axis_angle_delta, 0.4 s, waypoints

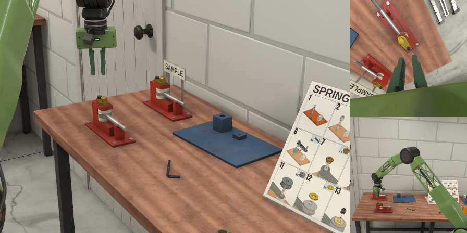R 910 244 162, 0 0 -100, -52 86 0, 18. Base. Camera -493 -606 666, 86 37 -36, 40 -92 0

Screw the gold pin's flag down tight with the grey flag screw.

position: 0.0 0.0 0.4; rotation: -0.57 0.42 -0.71 0.2
base: 0.0 0.0 0.0
